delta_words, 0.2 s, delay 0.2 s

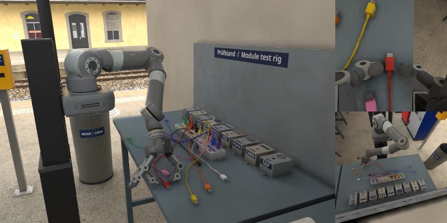R -26 541 890, 16 80 -58, -92 -9 -38, 28, tips 0 -27 158, 30 125 157, 0 24 160, -30 124 157. Base. Camera 554, -1 28 96, 100 3 0

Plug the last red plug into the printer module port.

R right 1 down 14 tipaway 0t500500500i500500500m500500500r500500501 B500500500
